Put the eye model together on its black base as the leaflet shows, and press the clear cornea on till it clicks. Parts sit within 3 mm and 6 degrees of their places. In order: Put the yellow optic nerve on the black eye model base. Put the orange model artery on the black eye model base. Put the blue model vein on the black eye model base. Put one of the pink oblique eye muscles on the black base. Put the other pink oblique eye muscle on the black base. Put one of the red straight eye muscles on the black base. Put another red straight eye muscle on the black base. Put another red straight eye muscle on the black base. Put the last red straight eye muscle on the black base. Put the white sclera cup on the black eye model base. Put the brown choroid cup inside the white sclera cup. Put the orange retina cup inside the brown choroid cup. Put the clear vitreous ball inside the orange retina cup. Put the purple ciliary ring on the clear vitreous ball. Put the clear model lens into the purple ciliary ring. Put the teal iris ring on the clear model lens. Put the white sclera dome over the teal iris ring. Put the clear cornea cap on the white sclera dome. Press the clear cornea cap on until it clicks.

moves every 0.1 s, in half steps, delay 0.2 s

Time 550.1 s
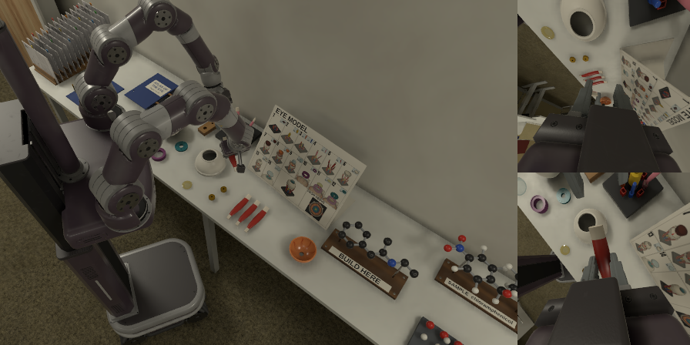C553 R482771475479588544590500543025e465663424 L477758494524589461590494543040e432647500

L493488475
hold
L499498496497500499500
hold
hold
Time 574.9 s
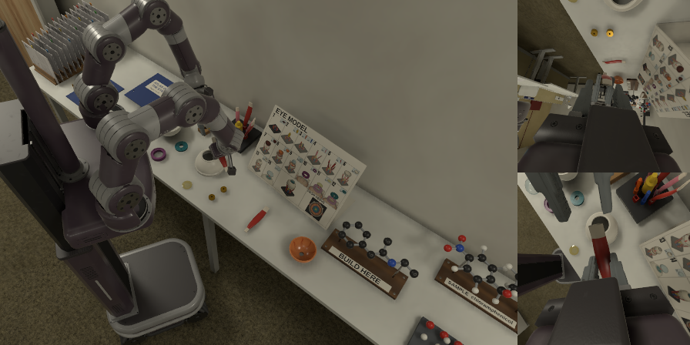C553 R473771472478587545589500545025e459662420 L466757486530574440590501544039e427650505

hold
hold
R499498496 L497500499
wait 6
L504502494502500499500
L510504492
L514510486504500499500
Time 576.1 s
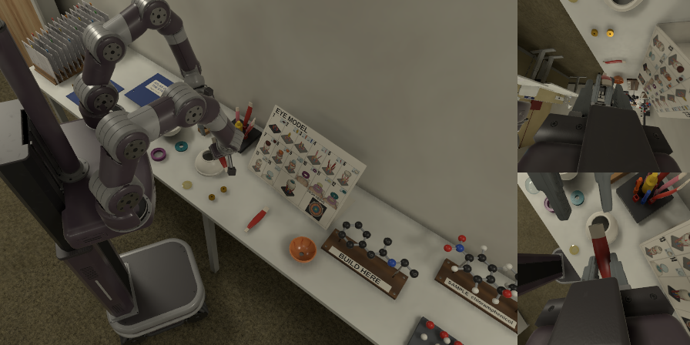C553 R473771471478587545589500545025e459662420 L466757486530574440590500544039e428650505

L516518481504500499500
L515524477
L511524479502500499500
L506518483
L504512488500500500477
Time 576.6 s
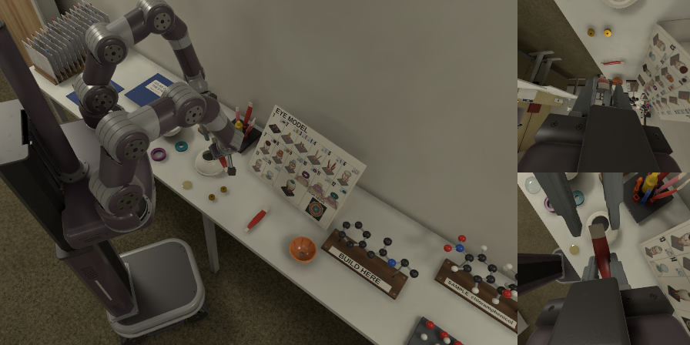C553 R473771471478587545589500545025e459662420 L470762482530575441590499544039e432654503

L502506493
hold
L499500498502500499491
R497498499
hold
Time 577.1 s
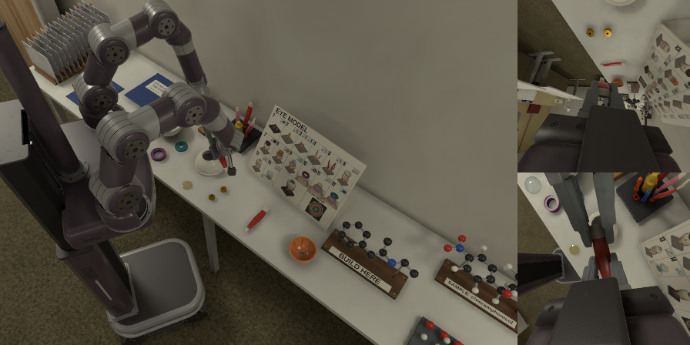C553 R473771471478587545590499545025e459662420 L471764480530576442590499544021e434656502

hold
R497498499500500500518
hold
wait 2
R500494496 L497500499
R503484490 L496502501
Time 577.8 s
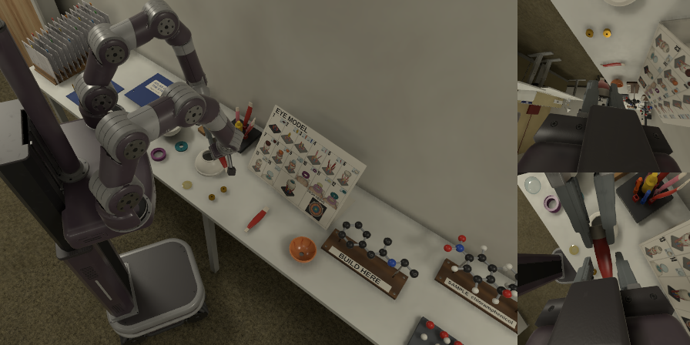C553 R473771471478587545590499545043e458662420 L471764480530576442590499544021e434656502

R508470480498502501500 L496508506
R514460469496504501500 L493516511500498500500
R524468461492510501497 L494520525507496502500
R533490452485520499500 L496518546515492505500
R543522444477532500497 L498514569523488511500
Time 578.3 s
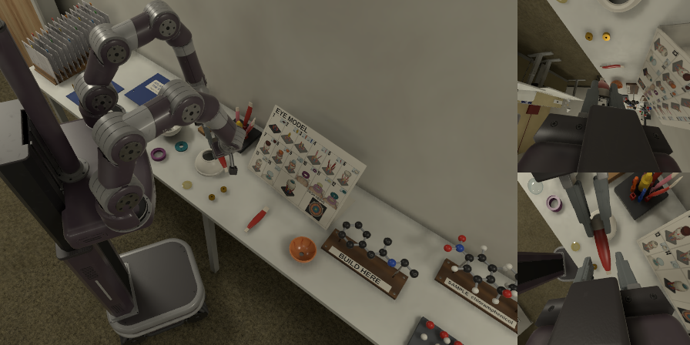C553 R476764466479588543591501541041e458656416 L470768483530577443589498545021e434658504

R549554442470544500500 L500508592532484516500
R553576442465550498500 L503504606537482520500
R554584439465552498500 L504500614539480524500
R554584438465554498496 L502498614538480527500
R554586438464556496500 L500498615536480529500
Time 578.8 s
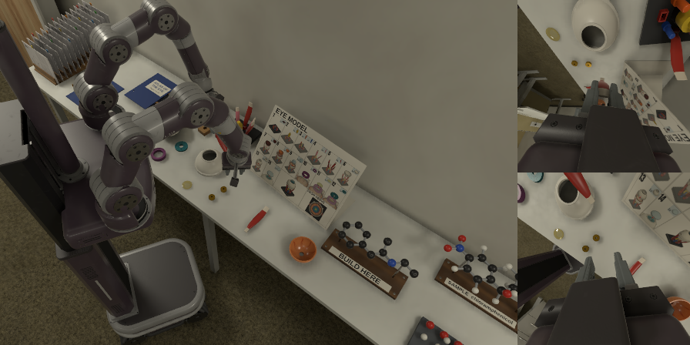C553 R489778451492597524600507504038e467661418 L471770507524592469582498557021e432654508

R553586440469556497500 L500498615532480529500
R551584441475556496500 L500496615527480528500
R548578444484552497500 L500502611522480524500
R541570451490546497500 L501514600516480515500
R532554460495536498500 L501528583509484507500
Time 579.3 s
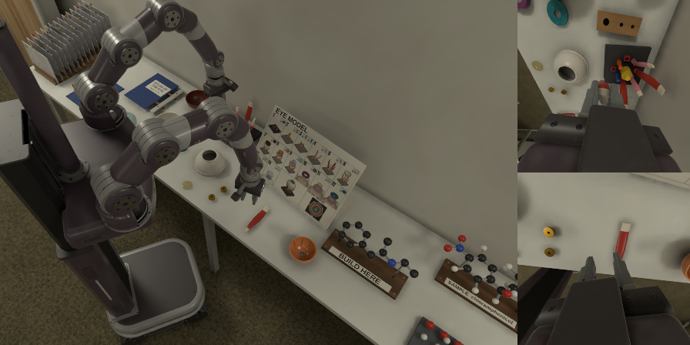C553 R503800436499600502589502455034e480678421 L472770537503600496571501571021e436658513

R520536473497524499500 L500538564505488502500
R512520485499514498500 L501538542503492501500
L500530523
L499518509502498499500
L498506501
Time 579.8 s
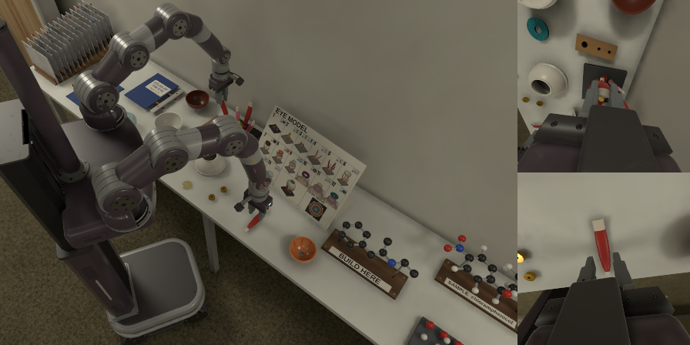C553 R508809430500600500579500438034e484686418 L472779552500600499564501577021e437670521

hold
L499498498
hold
hold
hold
L499496498
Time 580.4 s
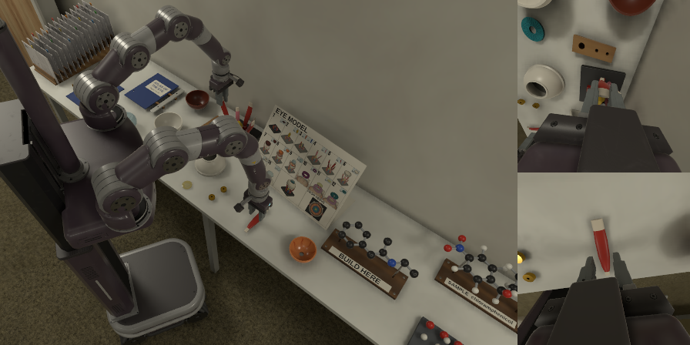C553 R508809430500600500579500438034e484686418 L473780553500600500563500577021e438671522

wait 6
R499504498 L506500493
R500512500 L513502489
R500522500500502500500 L517502487
R501530502 L517504487
R498532501 L509508490
R498530501 L500512496
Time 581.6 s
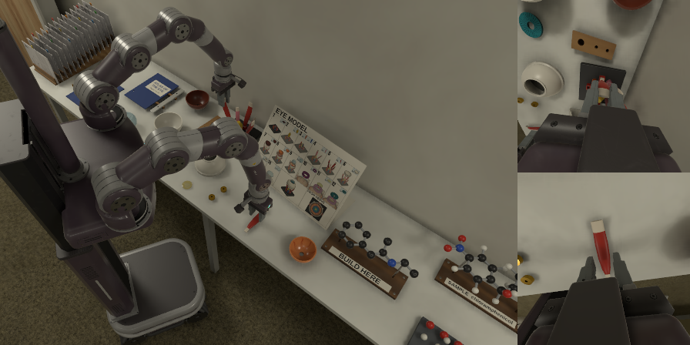C553 R508812431500600500578500438034e485691418 L476781551500600500563500577021e440673520

R499520498 L496512500
R499510498500500500486 L496510500
R499502498 L497504499
R497502499
R497502499502500499492
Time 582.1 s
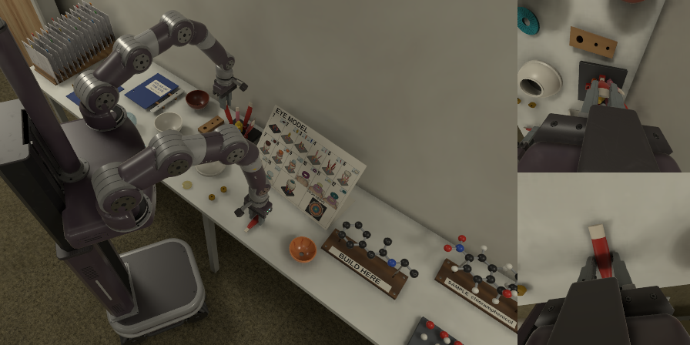C553 R509818431500600499578500437025e485696419 L476784551500600500563500577021e440675521

hold
hold
L499502498
L499508498
L499510498
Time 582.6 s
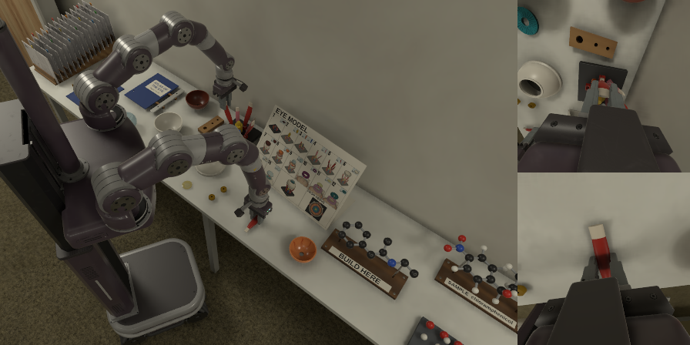C553 R508818431500600500578500438025e485696419 L476784551500600500563500577021e440675521

L499508498500500500511
L499504498
hold
hold
L499496498
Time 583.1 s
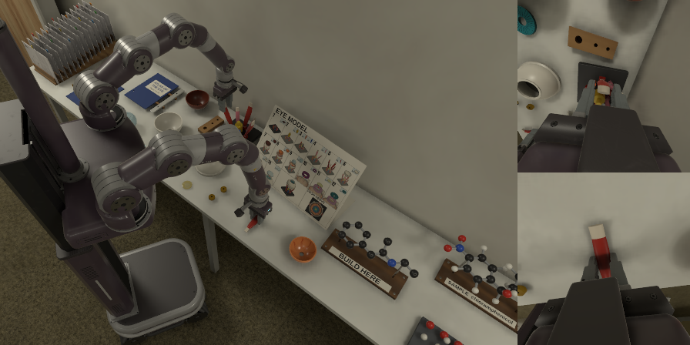C553 R508818431500600500578500437025e485696419 L476787551500600500563500577032e441677521

R499498496 L499488498
R499490496 L499478498
R499476498 L499462496
R496464501500498500500 L497450491
R488450507500490500500 L495442476500504500500
R480440514500480500500 L493444458500508500503
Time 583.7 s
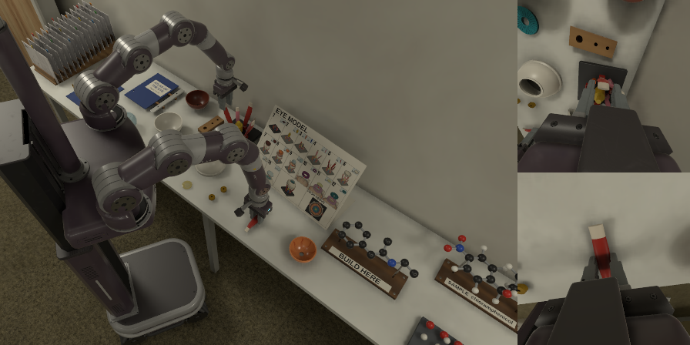C553 R508815431500600500578500438025e485692418 L476781551500600500563500577032e439671520

R467434527500466500500 L493454434499512498500
R454430538501452502500 L492464414496514495500
R446428545505444502500 L490472397490516489500
R444430550513440501500 L492476390483518483500
R443434553524440502500 L492476386476518477500
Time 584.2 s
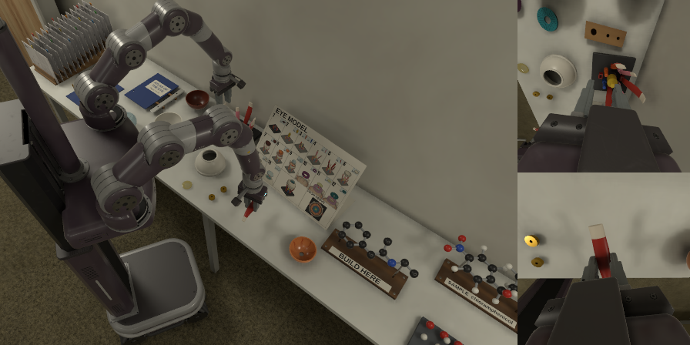C553 R501799438500600501593500463025e477675423 L475770535503600499570499571035e437656510

R443434553532442505500 L493476383473518472504
R442432556541442506500 L495474382468518471500
R442432556545444507500 L495472382466520472500
R448436551545450507500e471480468 L494472381462520473500e487496488
R456444544538456505500 L493472383461520476500e497500492
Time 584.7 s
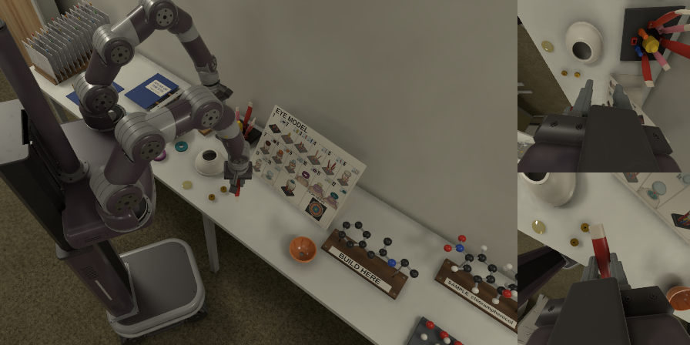C553 R486782452492597525599505515025e465663418 L473764506522594475580497559039e431648502

R469460533529468504500 L493474394461518482500e506506493
R480474520520480503500 L493476411467516486500e509510495
R488486509 L493482434475512490500e507510495
Re498500501 L495488457483508494500e506510498
L496494478
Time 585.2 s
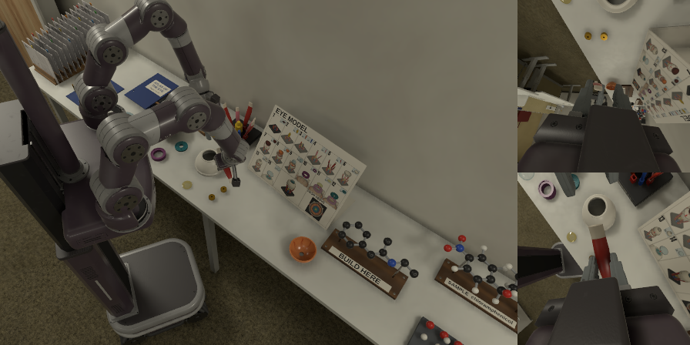C553 R477771461478587544590500544025e461660414 L471758479530578445589499546039e431648499

hold
R500498500
hold
hold
hold
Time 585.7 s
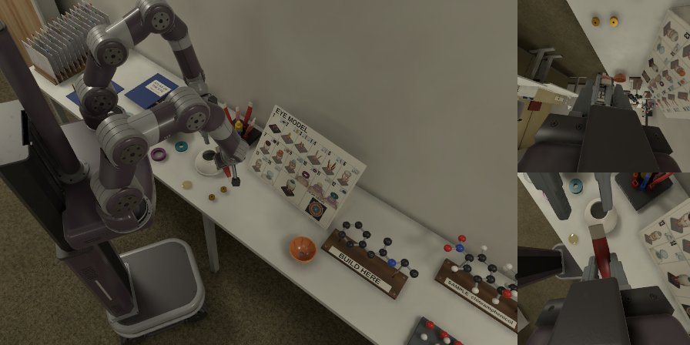C553 R477771461478587545590500544025e462660415 L470757475530574440590500544039e432649499

hold
L497500497
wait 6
L503500497
L509504495
L515510488502500499500
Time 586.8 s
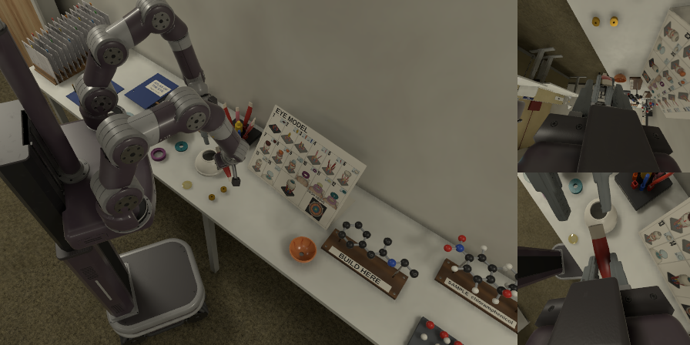C553 R477771461478587545590500544025e462660415 L470757475530574440590500544039e432649499

L517518483
L516524479502500499500
L513524476
L508518482
L504512488502500499477
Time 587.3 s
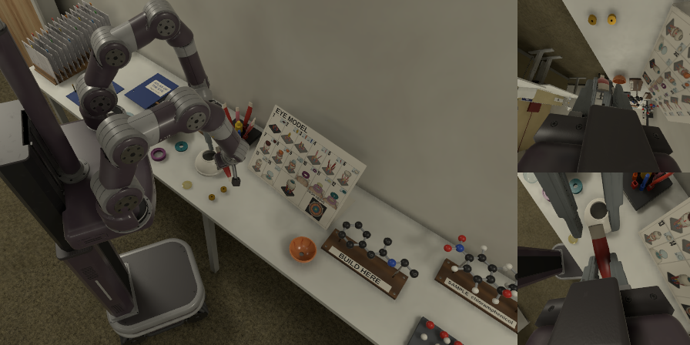C553 R477771461478587545590500544025e462660415 L475762471529575441590500544039e437654496

hold
L499502496
hold
hold
L499498498500500500492
hold
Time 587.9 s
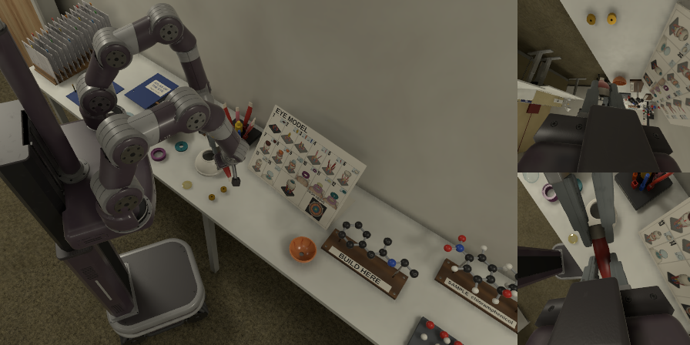C553 R477771461478587545590500544025e462660415 L475764469529575441590499544021e438655495

hold
R497498499500498500518
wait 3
R499498498
R500490494 L498502501
R503478486 L497506503
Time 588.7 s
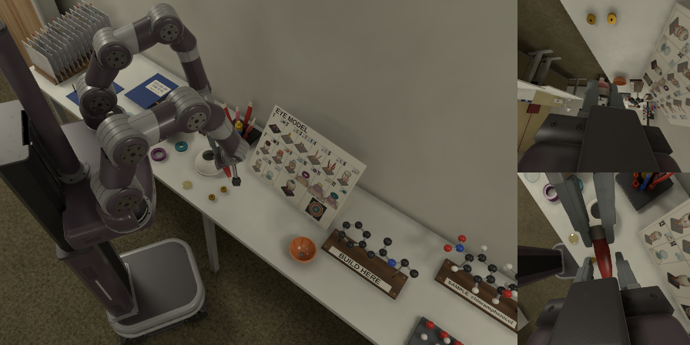C553 R477771461478587544590500545043e462660415 L475764469529575441590499544021e438655495

R513464476500504500500 L495514508501502497500
R519456465496508501500 L492518512502504495500
R535464455492520503500 L494520517511514490500
R548482446487532505500 L495516521519524482500
R561510439479546508500 L496510525527538475500
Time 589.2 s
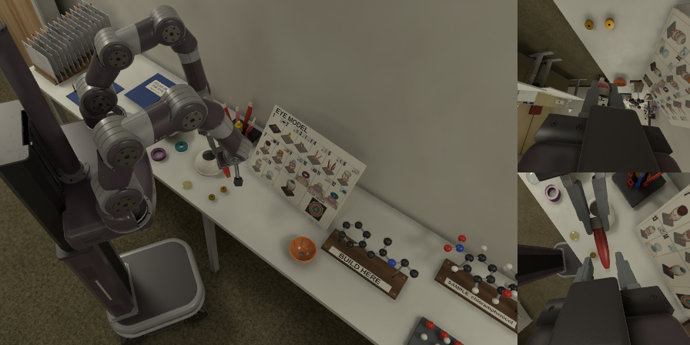C553 R482763454480588544593502538043e461654409 L474768472530576442592494539021e439658498

R570532436476558509500 L498506529534550470500
R576544434473564508500 L500502530537556467500
R576548434473568508500 L500500530537558467500
R578548433475570507500 L498500530538562469500
R577548431475570507503 L498500530537564474500
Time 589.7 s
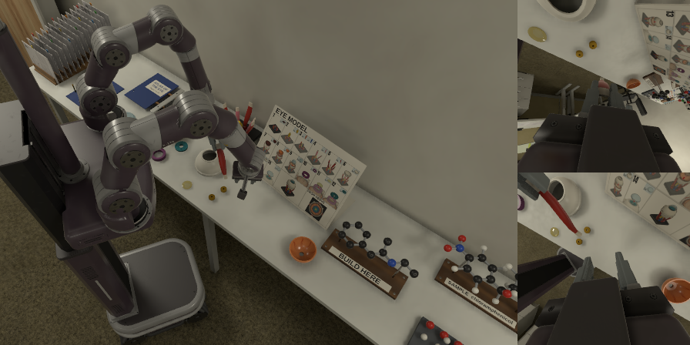C553 R500770438492595532598512487043e470656405 L475770480528584453593464491021e436657497

R575548432475570507500 L500500530536564476500
R575548432477570506500 L500500528535566479500
R575546432477570506500 L498500529533568479500
R573546433478570504500 L498500530532568482500
R573546433480572503500 L497500533532568484500
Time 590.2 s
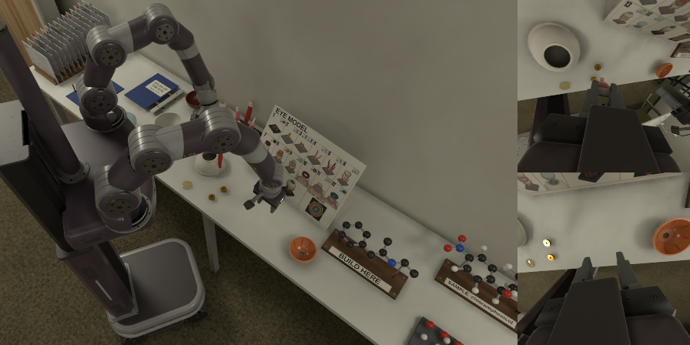C553 R520783420499599513571510430046e483667402 L475770488523591466559459430021e434655496

R572546435484572502500 L498500530531570486500
R572546435488572502500 L498500529530572489500
R571544438492568501500 L498500530527572492500
R564540442496562500500 L497500531526572495500
R555534452499554498500 L497500531525572497500
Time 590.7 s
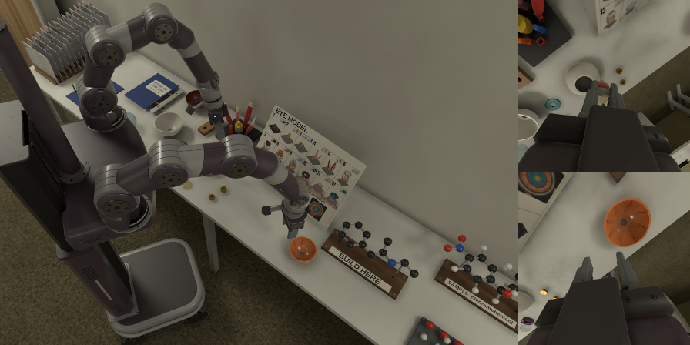C553 R539795403499600501515501401046e493686395 L475771496516596479497479402021e434654495

R540526464499540496500 L497500531523574498500
R524516478499526496500 L497502531522574501500
R511506490 L497504531520574503500
L497506531518574504500
R498498501500500500500 L497508531515576505500
